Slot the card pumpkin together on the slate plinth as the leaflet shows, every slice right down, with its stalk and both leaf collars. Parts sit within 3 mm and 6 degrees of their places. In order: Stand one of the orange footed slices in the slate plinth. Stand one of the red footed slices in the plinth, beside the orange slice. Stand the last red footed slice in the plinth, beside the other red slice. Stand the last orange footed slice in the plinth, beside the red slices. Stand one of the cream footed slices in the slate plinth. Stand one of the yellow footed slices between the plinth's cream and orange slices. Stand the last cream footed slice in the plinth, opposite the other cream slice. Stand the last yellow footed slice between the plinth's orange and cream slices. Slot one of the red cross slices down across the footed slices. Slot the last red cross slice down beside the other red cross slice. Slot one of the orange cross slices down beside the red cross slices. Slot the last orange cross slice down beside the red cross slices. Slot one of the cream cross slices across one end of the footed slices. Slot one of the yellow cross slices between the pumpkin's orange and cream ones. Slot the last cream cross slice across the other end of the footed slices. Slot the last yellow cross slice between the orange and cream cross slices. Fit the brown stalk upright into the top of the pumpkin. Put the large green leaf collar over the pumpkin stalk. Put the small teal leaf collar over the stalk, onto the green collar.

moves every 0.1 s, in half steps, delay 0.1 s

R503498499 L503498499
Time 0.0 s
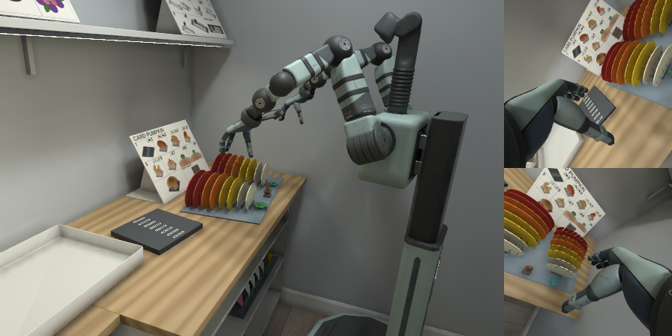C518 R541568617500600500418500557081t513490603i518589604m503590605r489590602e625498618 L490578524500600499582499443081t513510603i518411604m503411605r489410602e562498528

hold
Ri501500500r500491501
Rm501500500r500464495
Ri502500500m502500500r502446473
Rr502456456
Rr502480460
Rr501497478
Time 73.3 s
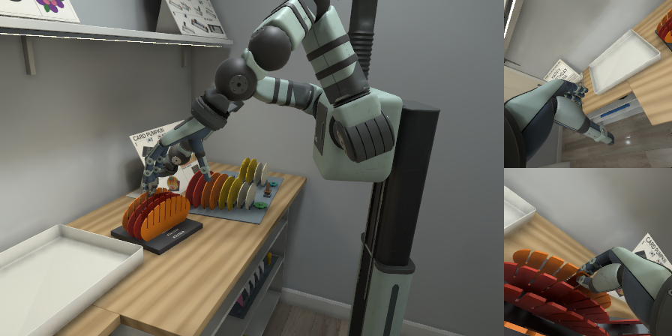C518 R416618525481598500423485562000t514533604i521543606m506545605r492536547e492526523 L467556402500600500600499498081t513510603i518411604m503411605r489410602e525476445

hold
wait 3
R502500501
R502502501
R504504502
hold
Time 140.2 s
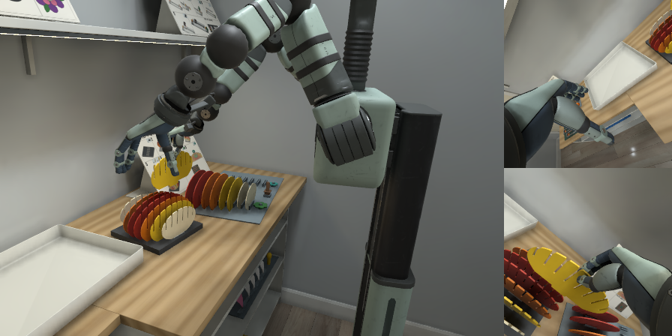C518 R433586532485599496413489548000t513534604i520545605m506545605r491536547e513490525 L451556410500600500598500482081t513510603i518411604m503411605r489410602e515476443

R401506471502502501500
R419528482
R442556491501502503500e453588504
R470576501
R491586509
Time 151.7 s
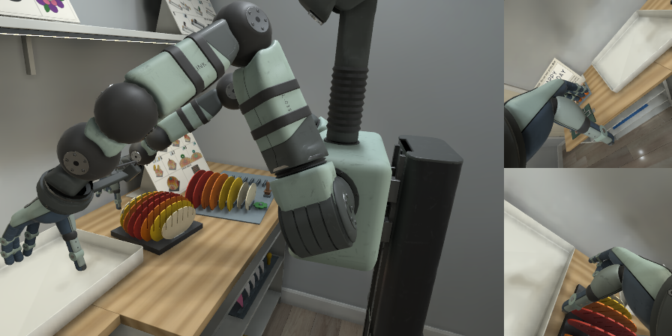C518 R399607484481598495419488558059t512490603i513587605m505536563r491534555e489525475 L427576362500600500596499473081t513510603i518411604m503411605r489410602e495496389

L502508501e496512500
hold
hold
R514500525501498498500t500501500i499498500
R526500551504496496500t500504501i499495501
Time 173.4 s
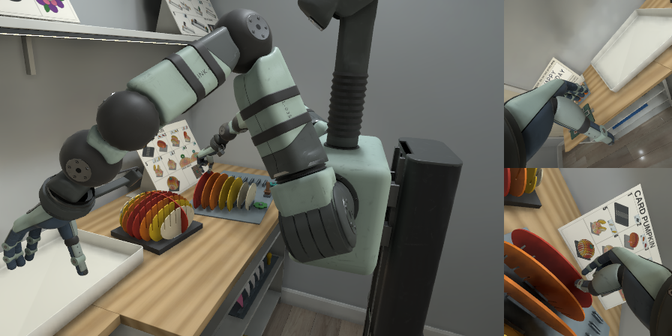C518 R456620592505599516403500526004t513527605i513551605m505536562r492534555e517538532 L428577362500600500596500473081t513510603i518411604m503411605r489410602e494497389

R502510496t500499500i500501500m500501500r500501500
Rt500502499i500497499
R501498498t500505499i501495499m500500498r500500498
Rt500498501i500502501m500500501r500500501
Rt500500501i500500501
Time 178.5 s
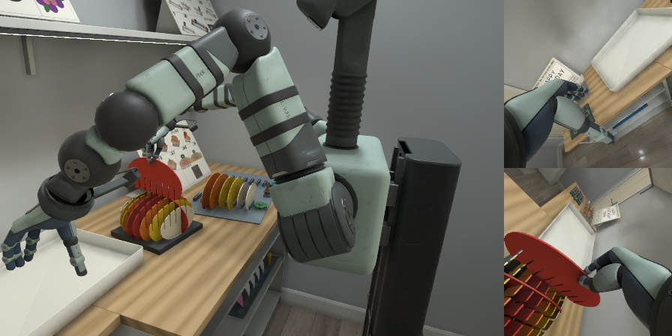C518 R421588519487599502440494420000t513534604i514545605m506538552r491536547e505528517 L427577362500600500596499473081t513510603i518411604m503411605r489410602e495497389

R504498497
hold
hold
R501502498
R499504497
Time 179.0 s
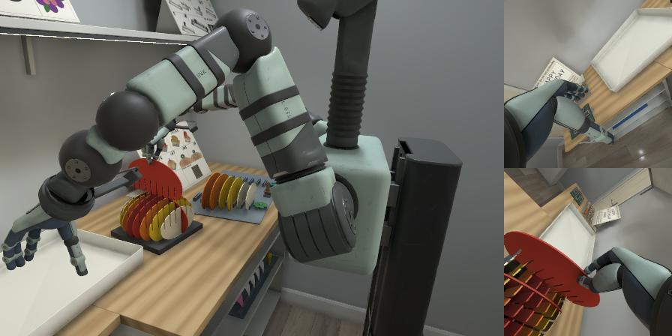C518 R421588519487599502440493421000t513534604i514545605m506538552r491536547e505528517 L428577362500600500596500473081t513510603i518411604m503411605r489410602e495497389

R499508497
R501510498
R504516497
R505520498
R504526497
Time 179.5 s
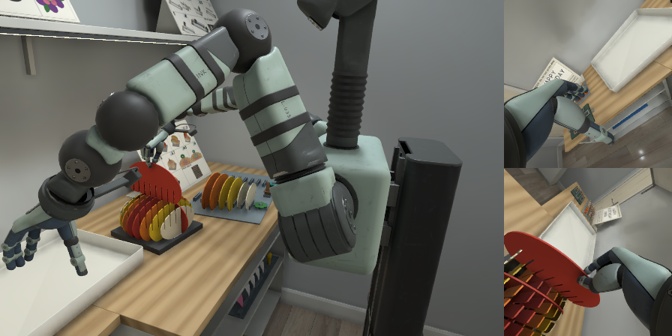C518 R421592519487599502440493421000t513534604i514545605m506538552r491536547e504530517 L428577362500600500596499473081t513510603i518411604m503411605r489410602e495497389

R503528499
R504528497
R504524497
R504518497
R503510499
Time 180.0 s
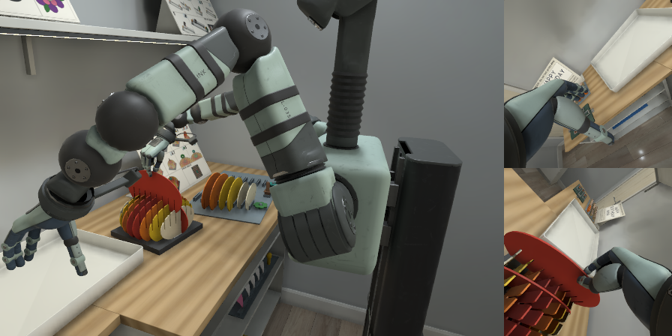C518 R421599519487599502440493421000t513534604i514545605m506538552r491536547e503532517 L427577362500600500596499473081t513510603i518411604m503411605r489410602e495497389

R501504498
hold
hold
R504498497
R504498497500498500500
hold
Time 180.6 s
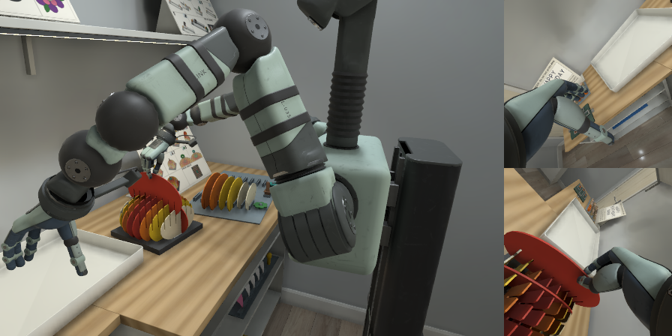C518 R421600519487599502440493420000t513534604i514545605m506538552r491536547e502533517 L428577362500600500596500473081t513510603i518411604m503411605r489410602e495497389

R503498499500496500500
R503502499
R504508500
R504510497
R504510497
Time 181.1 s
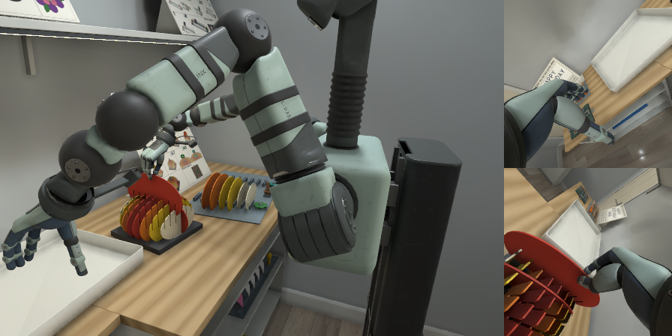C518 R421602519487599502441493419000t513534604i514545605m506538552r491536547e502535517 L428577362500600500596499473081t513510603i518411604m503411605r489410602e495497389

R504508497
R503510499
R503510499
R503510499
R503508499
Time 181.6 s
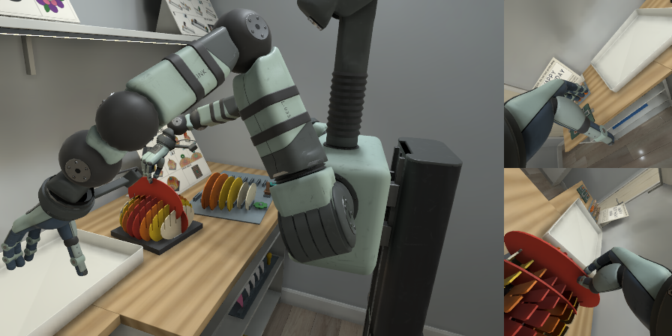C518 R421604520487599502441494419000t513534604i514545605m506538552r491536547e501536517 L428577362500600500596499473081t513510603i518411604m503411605r489410602e495497389

R504508497
R504508497
R504510497
R501510498
R501510498
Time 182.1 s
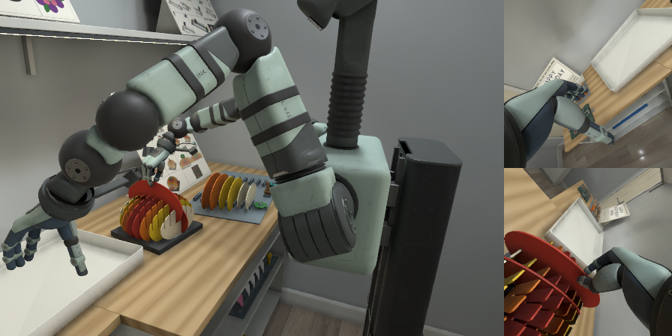C518 R421608520487599502441494419000t513534604i514545605m506538552r491536547e501538518 L428577362500600500596500473081t513510603i518411604m503411605r489410602e495497389

R504510497
R504508497
R504508497
R503510499
R503510499
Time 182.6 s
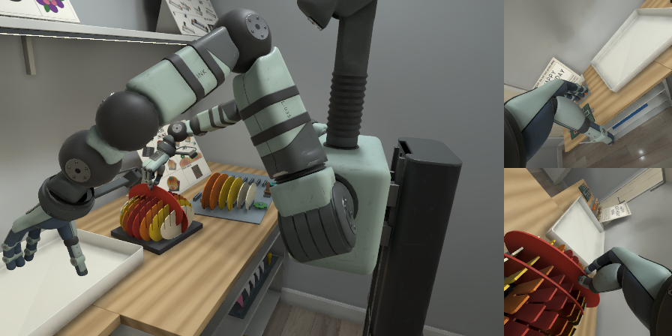C518 R421611520487599502441494419000t513534604i514545605m506538552r491536547e500539518 L428577362500600500596500473081t513510603i518411604m503411605r489410602e495497389

R503510499
R504508497
R504508497
R504510497
R501510498
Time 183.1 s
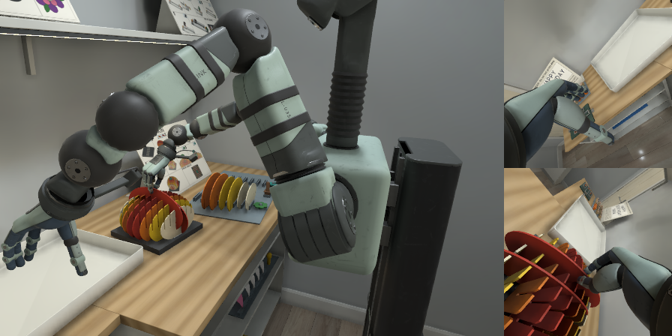C518 R421614520487599502441494419000t513534604i514545605m506538552r491536547e500541518 L428577362500600500596500473081t513510603i518411604m503411605r489410602e495497389

R501510498
R504510497
R504508497
R504508497
R503508499
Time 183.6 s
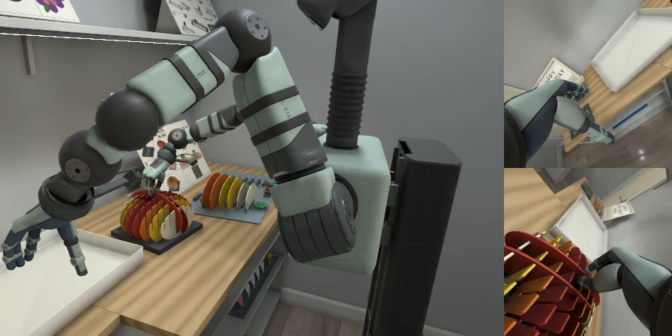C518 R421617520487599502441494419000t513534604i514545605m506538552r491536547e499543518 L428577362500600500596500473081t513510603i518411604m503411605r489410602e495497389

R503510499
R503510499
R503510499
hold
R504502497
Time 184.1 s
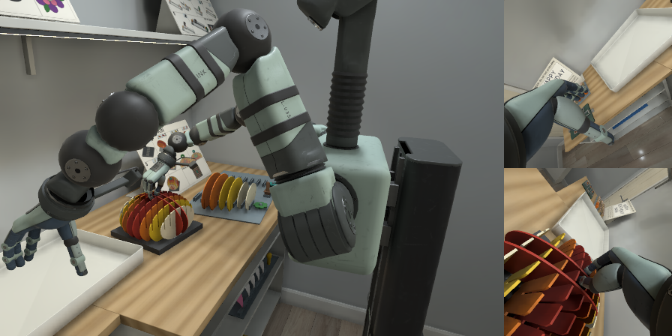C518 R421620520487599502441494419000t513534604i514545605m506538552r491536547e498545518 L427577362500600500596499473081t513510603i518411604m503411605r489410602e495497389

hold
hold
Rt501506498
R503498499t501503499i501497499
R503496499t500499500i500501500
hold
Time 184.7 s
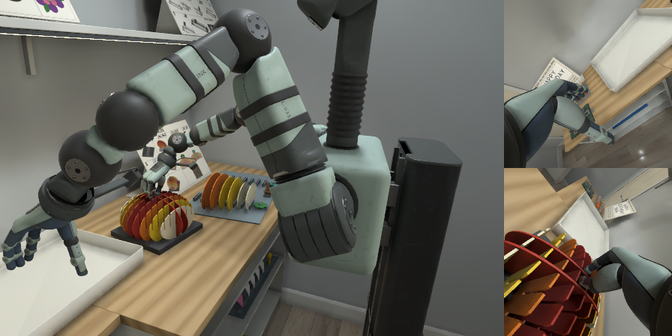C518 R421620520487599502441494419000t513533604i514546605m506538552r491536547e498545518 L428577362500600500596500473081t513510603i518411604m503411605r489410602e495497389

Rt500499500
Rt500499500i500501500
Rt500498500
Rt500497500i499503500
Rt500498500
hold
hold
Rt500498500
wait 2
R505478498
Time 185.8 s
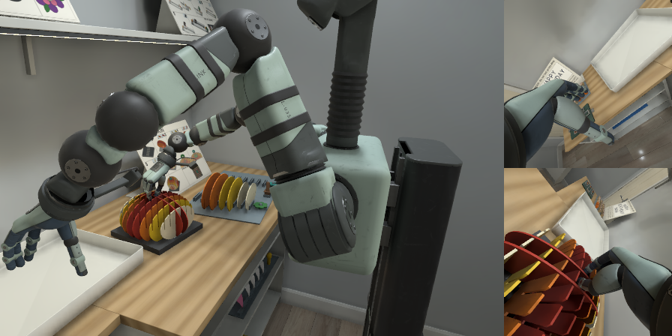C518 R421619520487599502441494419001t513531603i513550605m506538552r491536547e498545518 L428577362500600500596500473081t513510603i518411604m503411605r489410602e495497389

R506456501500502500500t500498501
R512438512500506500500m500500502r500499502
R522440527500514500500t500499501i500501500m500497504r501498505
R538460554502528501500t500499500m500500505r501498506
R552486579503542499500i500501500m500499506r500499505
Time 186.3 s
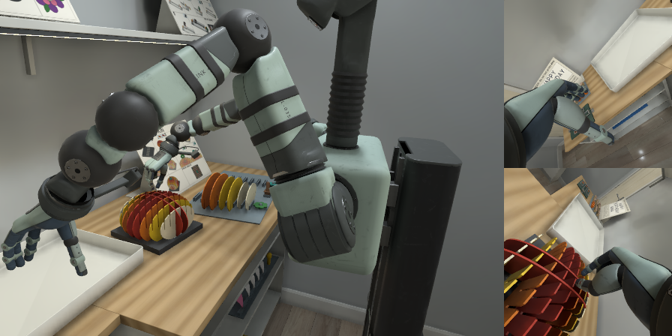C518 R423609523487599503437494422003t512528604i513550605m506537554r491535549e502536519 L427577362500600500596499473081t513510603i518411604m503411605r489410602e495497389

R559498592503546499500i500501500m500500505r500500504
R560498595503548499500m499500504
R560498595504548497500r500500502
R559498592504548497500m500500502
R559498592504546497500
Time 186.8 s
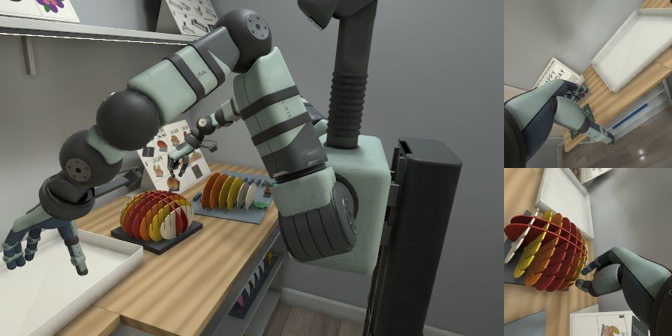C518 R439607549491599510409496458004t512528604i513552605m505537561r492534555e516525523 L428577362500600500596500473081t513510603i518411604m503411605r489410602e494497389

R559498592504546497500m500500501
R558498594504548497500
R558498594504548497500t500499500e529502519
R558500594502548496500
R557504588502546496500
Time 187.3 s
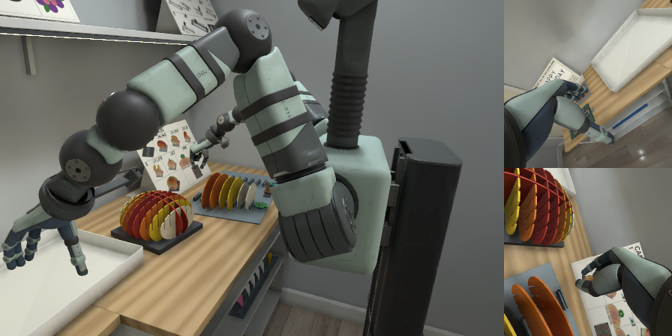C518 R453607572498599515400499495004t512528604i513552605m505536562r492534555e523523527 L428577362500600500596499473081t513510603i518411604m503411605r489410602e494497389

R546520574503538499500
R535542555503528499500
R519550529501516498500
R507544508
R502524496
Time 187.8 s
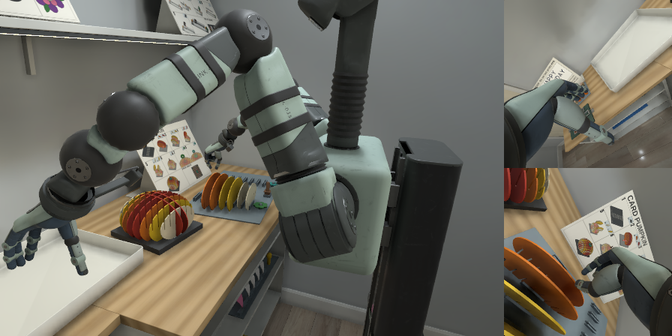C518 R464616590505599515403501526005t512527604i513552605m505536563r492534555e524531532 L428577362500600499596500473081t513510603i518411604m503411605r489410602e494498389

hold
hold
hold
hold
R501498498
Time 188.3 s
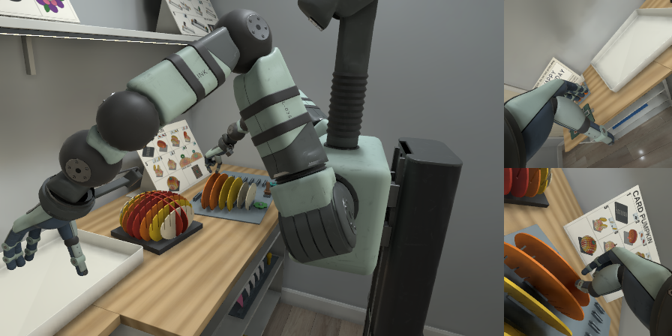C518 R464618590505599516403501526005t512527604i513552605m505536563r492534555e524531532 L428577362500600500596500473081t513510603i518411604m503411605r489410602e494497389

R501498498
R499498497
hold
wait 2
R503508499
R503520499t501501500i500499500
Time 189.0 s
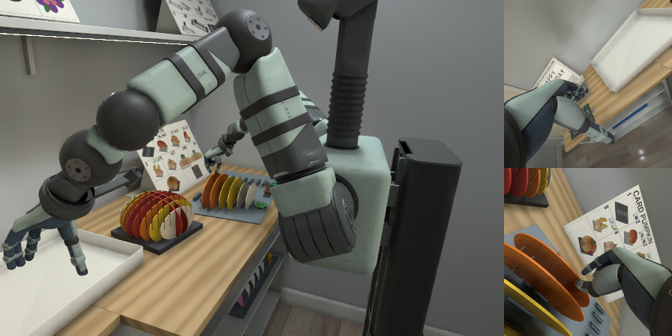C518 R464619590505599516403501526005t512527604i513552605m505536563r492534555e523532533 L428577362500600500596500473081t513510603i518411604m503411605r489410602e495498389

R501524498
R501520498t501505499i501495499m500500498r500500499
R502512496t500502500i500499500m500501500r501500500
Rt500502499i500498499m500500499r500500499
Rt499498501i499501501m500500501r500500501
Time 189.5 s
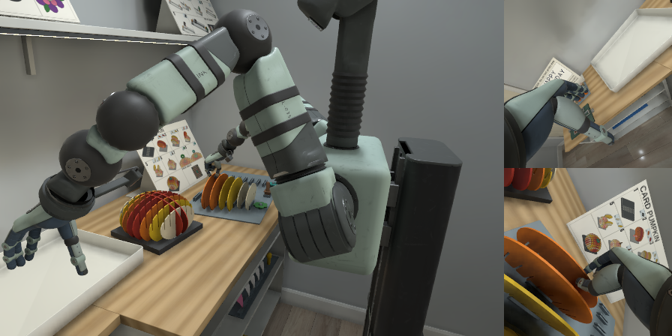C518 R464624590505599516403501526000t513530604i514549605m505537562r492534555e523535534 L428577362500600499596499473081t513510603i518411604m503411605r489410602e495498389

Rt499500500i500499500
Rt500504499i500496499m500500499r500500499
Rt500501500i500499500m500500501r499500500
Rt500503501i500497501r500500501
Rm500500501r500500501
Rt500503501i501495500
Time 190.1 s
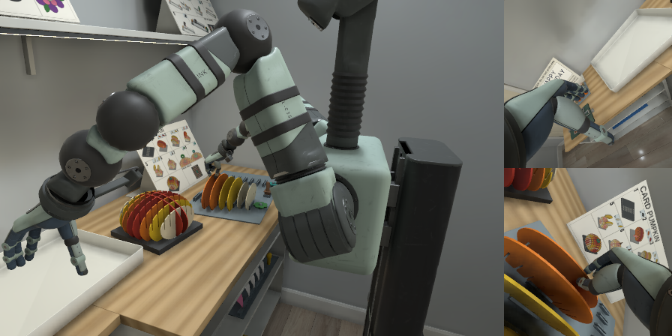C518 R464624590505599516403501526000t512532605i513546606m505537563r491534556e523535534 L428577362500600499596500473081t513510603i518411604m503411605r489410602e495498389

Rt500505500
Rt501504498i501495498m500500499r500500499
Rt501508496i501491496m500500497r500500497
Rt501509496i501490496
Rm500500497
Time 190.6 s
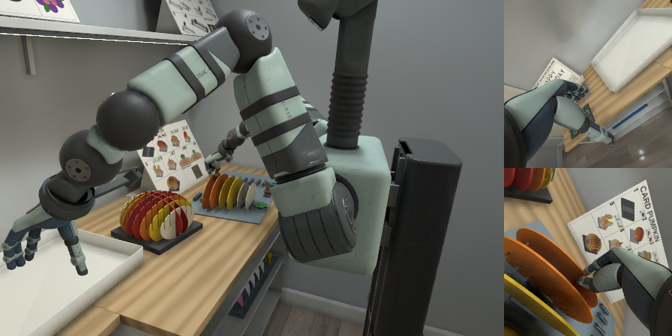C518 R464624590505599516403501526000t513533604i514544605m505537561r492534554e523535534 L428577362500600499596499473081t513510603i518411604m503411605r489410602e495498389

Rm500500497r500500498
Rr500500498
Rm500500497r500500498
R502496496
Rm500500497r500500498
hold
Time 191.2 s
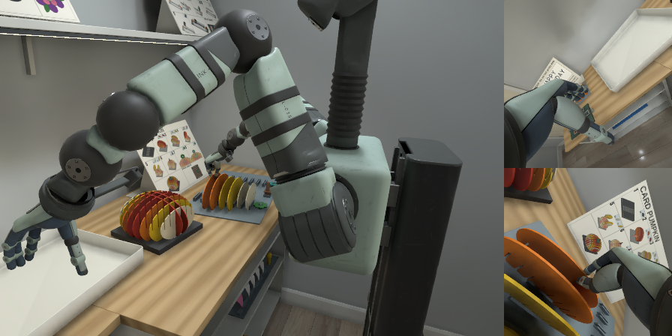C518 R464624590505599516403501526000t513533604i514544605m505537556r492534551e523535533 L428577362500600499596499473081t513510603i518411604m503411605r489410602e495498389

hold
R501476494m500501498r500501498
R499454488
R495436466
R488430443
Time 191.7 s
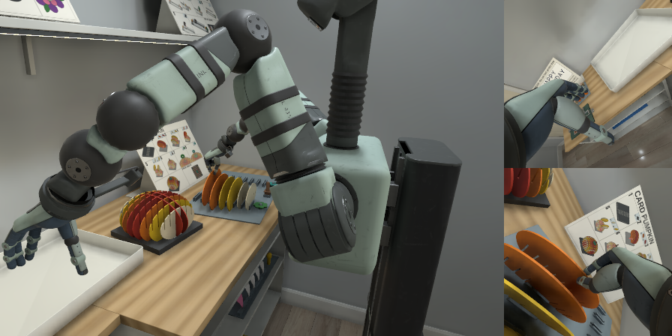C518 R463616587505599515403500526000t512533604i514544605m505538553r492535548e524528531 L428577362500600499596499473081t513510603i518411604m503411605r489410602e494497389

R483426427r500501499
R483430422
R483432422
R483432422501498498500
R485432423
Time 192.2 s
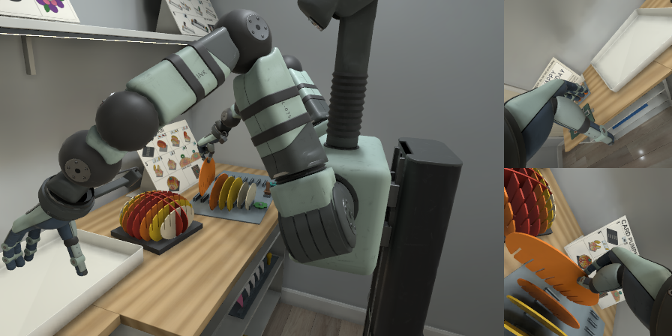C518 R458598568505599516403500525000t512533604i514544605m505538553r492536547e525510517 L428577362500600499596499473081t513510603i518411604m503411605r489410602e495498389

R484434425500500500500
R486444435
R491456451
R495476473
R500492491
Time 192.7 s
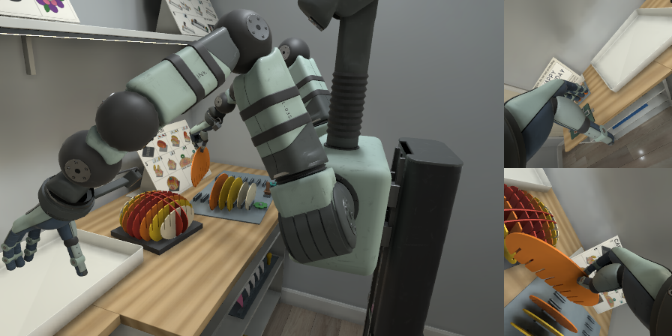C518 R455586553504599516403500526000t512533604i514544605m505538553r492536547e527501505 L428577362500600500596500473081t513510603i518411604m503411605r489410602e495498389

hold
hold
hold
hold
R485496499500488500500
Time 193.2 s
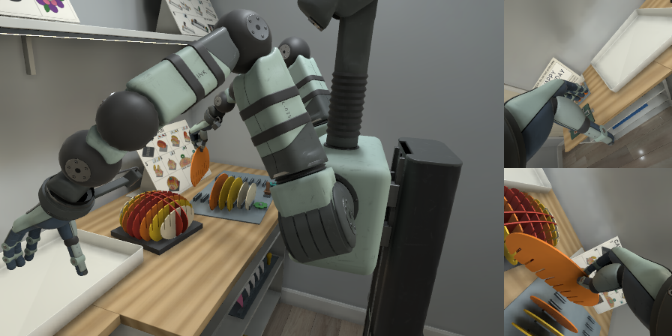C518 R455586554505599516403500525000t512533604i514544605m505538553r492536547e527501505 L428577362500600500596499473081t513510603i518411604m503411605r489410602e495498389

R466496501499474502500
R453498497498460504500
R446500487498452504500
R451498473497446505500
R457496461497442505500
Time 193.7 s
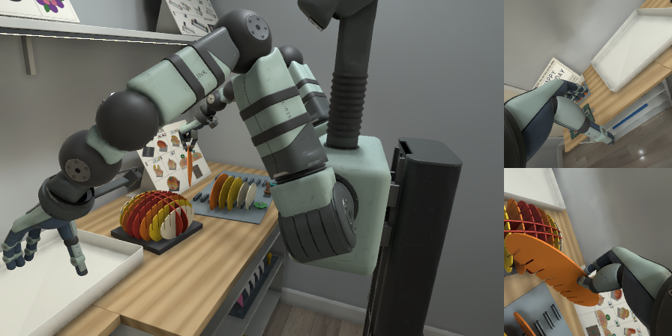C518 R444586552498599515400499495000t512533604i514544605m505538553r492536547e524507511 L427577362500600499596499473081t513510603i518411604m503411605r489410602e494498389

R465496454497442505500
R468498448497442505500t502509497i501492497
R469498446496442503500
R469498446496442503500
R468500448496444503500
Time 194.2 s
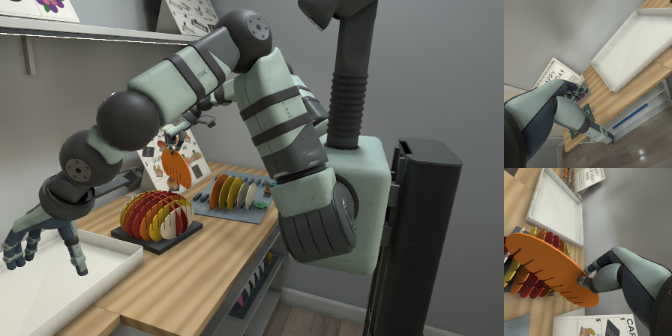C518 R434585539488599508417495444000t512533604i514544605m505538553r492536547e518517518 L428577362500600500596500473081t513510603i518411604m503411605r489410602e495497389

R471502454495450502500
R482514469497464501500
R491522482497480501500
R499516488
hold
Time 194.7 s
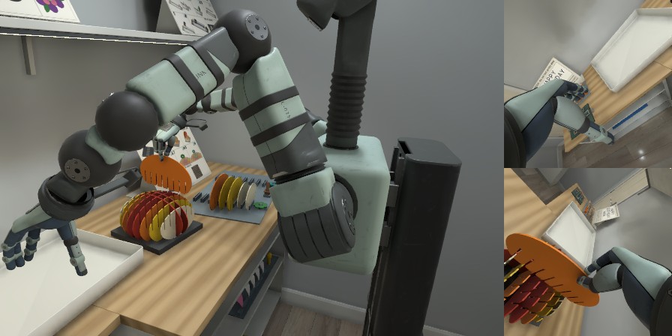C518 R427589531486599501440492420000t512533604i514544605m505538553r492536547e510532523 L427577362500600500596499473081t513510603i518411604m503411605r489410602e495497389

hold
hold
hold
hold
hold
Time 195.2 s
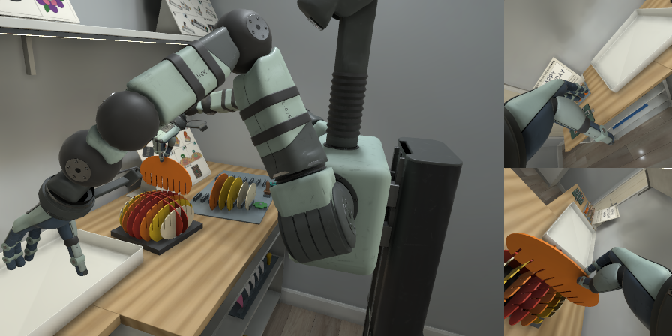C518 R428589531486599501440492420000t512533604i514544605m505538553r492536547e510531523 L428577362500600500596500473081t513510603i518411604m503411605r489410602e495497389

hold
hold
hold
R501506498502496501500
R501510498
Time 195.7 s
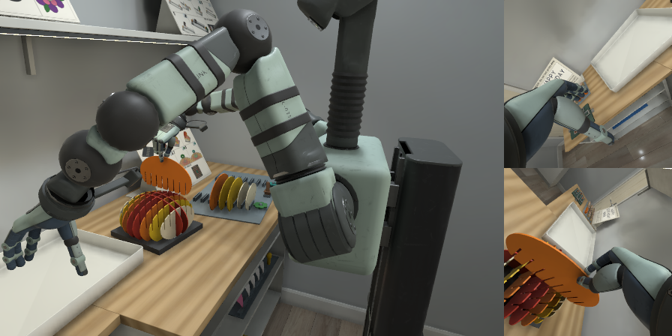C518 R428589531486599501440492420000t512533604i514544605m505538553r492536547e510531523 L428577362500600500596500473081t513510603i518411604m503411605r489410602e495497389

R501514498500498500500
R501512498
R502516496
R504520497
R504524497
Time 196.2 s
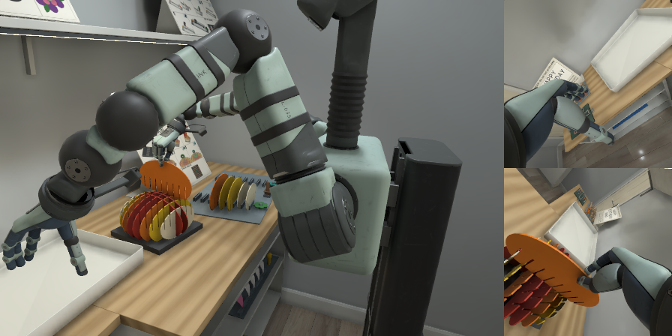C518 R427595531486599501442492419000t512533604i514544605m505538553r492536547e508534523 L428577362500600500596500473081t513510603i518411604m503411605r489410602e495497389

R502526496
R502528496
R504526497
R504518497
R504510497
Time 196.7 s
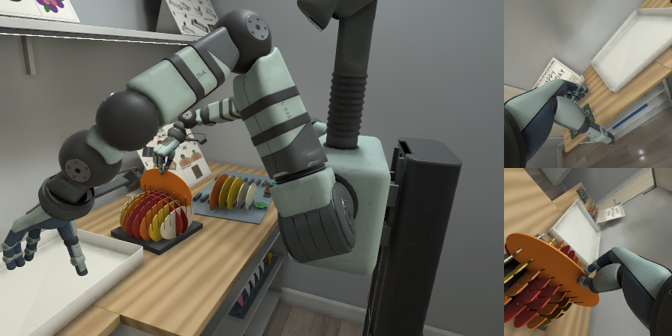C518 R427601531486599501442492419000t512533604i514544605m505538553r492536547e507537524 L427577362500600500596499473081t513510603i518411604m503411605r489410602e495497389

Rt503509497
hold
hold
hold
hold
R504502497
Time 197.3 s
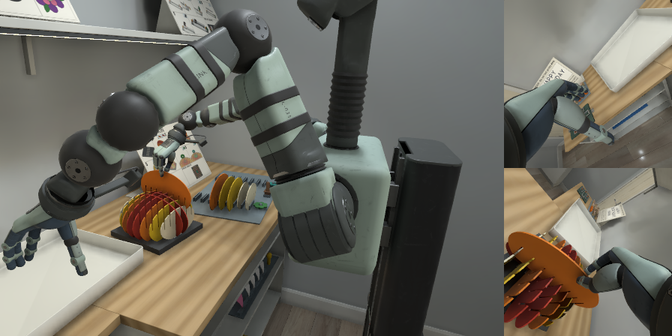C518 R427602531485599501442492419000t513533604i514544605m505538553r492536547e507537524 L428577362500600500596500473081t513510603i518411604m503411605r489410602e495497389

R504506497
R504508497
R501508498
R501510498
R504510497
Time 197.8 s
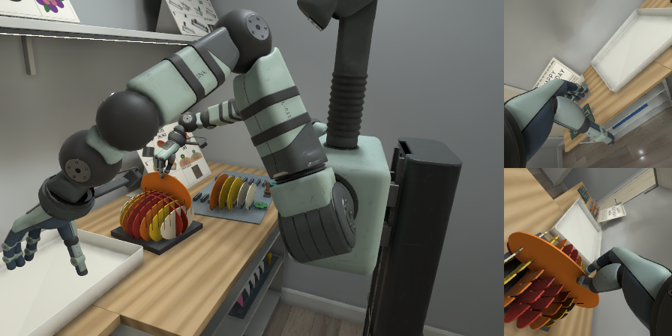C518 R427604531485599501442492419000t513533604i514544605m505538553r492536547e506539524 L428577362500600500596500473081t513510603i518411604m503411605r489410602e495497389

R504510497
R504510497
R502510496
R504508497
R503508499
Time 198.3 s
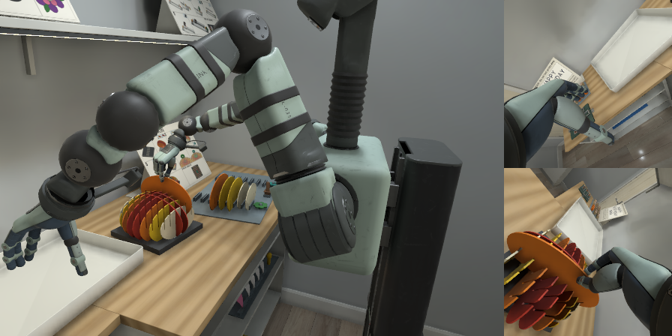C518 R427608531486599501442492419000t513533604i514544605m505538553r492536547e506540524 L428577362500600500596500473081t513510603i518411604m503411605r489410602e495497389

R503510499
R502510496
R502510496
R504510497
R504508497
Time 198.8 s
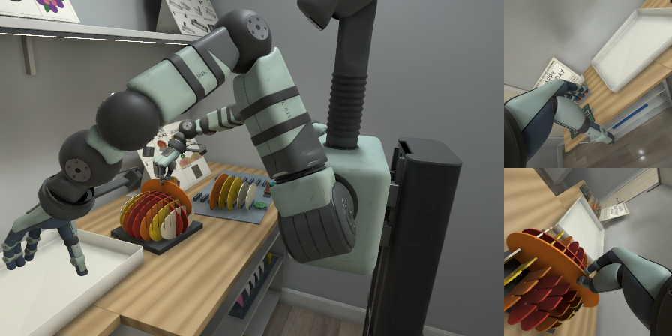C518 R427611531486599501442492419000t513533604i514544605m505538553r492536547e505542524 L428577362500600500596500473081t513510603i518411604m503411605r489410602e495497389

R504508497
R504510497
R501510498
R501510498
R504508497
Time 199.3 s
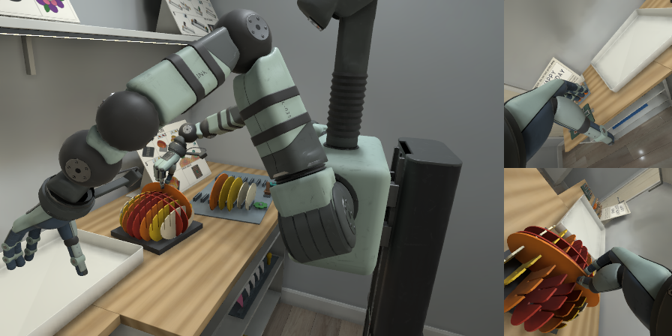C518 R427614531486599501442492419000t513533604i514544605m505538553r492536547e505544524 L428577362500600500596500473081t513510603i518411604m503411605r489410602e495497389

R504508497
R504508497
R503510499
R501510498
R502510496
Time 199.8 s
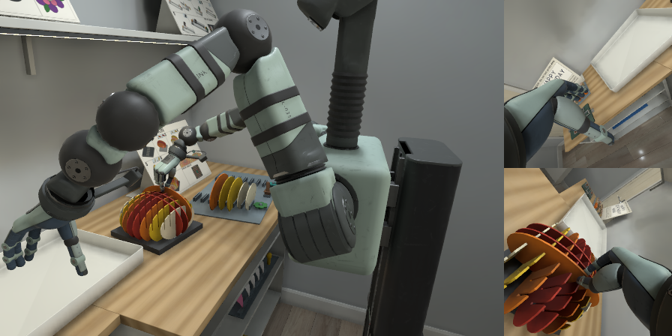C518 R427617531485599501442492419000t513533604i514544605m505538553r492536547e504546524 L428577362500600500596500473081t513510603i518411604m503411605r489410602e495497389

R502508496
R504510497
R504510497
R504510497
R503508499
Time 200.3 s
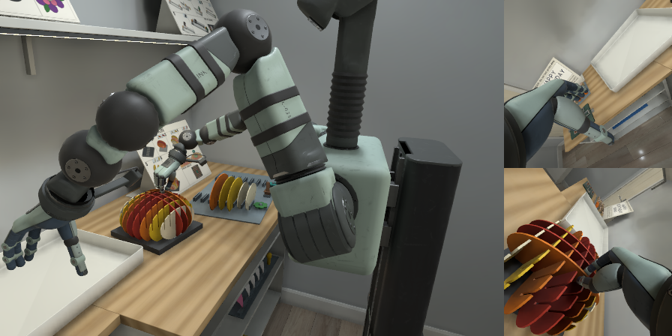C518 R427620531486599501442492419000t513533604i514544605m505538553r492536547e504548524 L428577362500600500596500473081t513510603i518411604m503411605r489410602e495497389

hold
hold
Rt501506498i501494498
R502498496t500502500i500498500
Rt500499500i500501500
hold
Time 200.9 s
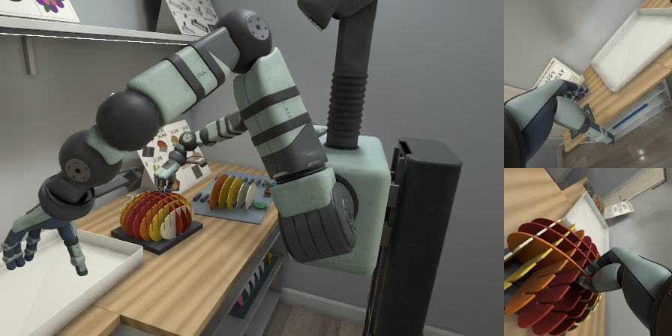C518 R427621531485599501442492419000t513533604i514545606m505538553r492536547e504548524 L428577362500600500596500473081t513510603i518411604m503411605r489410602e495497389

Rt500499499i500500499
R503498499t501499500i500503500
Rt500497500i499506500
Rt501495500i499510499m500499503r500499503
Rt500496500i499511498m500499506r500498505
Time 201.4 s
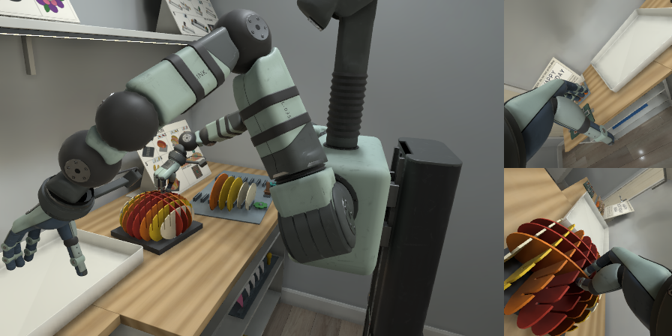C518 R427621531486599501442492419000t513529604i514545606m505538553r492536547e504548525 L428577362500600500596499473081t513510603i518411604m503411605r489410602e495497389

Rt500498500i499507498m500498504r500498505
R502494496i500502500m500500505r500499505
R503478495m500500504
R502458496t500501500i500500501r500500503
R504442500500502500500
